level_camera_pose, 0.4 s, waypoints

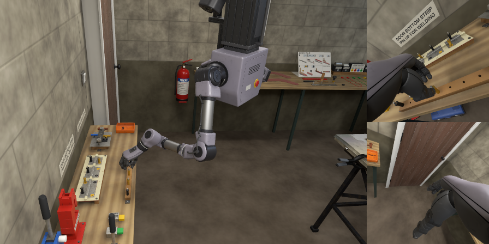R 197 677 2036, 0 100 0, -78 0 62, 96, tips 15 -12 123, 26 105 124, 5 106 125, -16 106 122, -40 102 103. L -249 965 1286, -12 99 -4, 95 12 29, 24, tips 15 -27 125, 22 -66 125, 5 -66 126, -11 -40 66, -27 -37 60. Base. Camera 1892, 3 46 89, 100 -5 0
R549669759500600500422500562096t500500500i500500500m500500500r500500500l500500500 L438741572488599496595512529024t500500500i500500500m500500500r500500500l500500500 B500500500

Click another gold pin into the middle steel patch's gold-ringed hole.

L439749571488599496595512529025m500498500
